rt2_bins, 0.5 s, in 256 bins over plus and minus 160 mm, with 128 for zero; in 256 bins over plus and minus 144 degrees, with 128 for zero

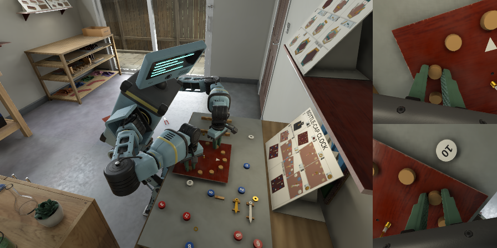R 365 -296 900, 0 -1 -100, -78 -63 1, 22. L 470 -116 902, 0 1 -100, -51 -86 -1, 22. Base. Camera 513 -904 1606, -21 78 -59, 97 24 -3

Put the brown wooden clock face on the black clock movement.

0 128 128 128 128 128 128 180 128 128 127 128 128 128 147 128 128 128
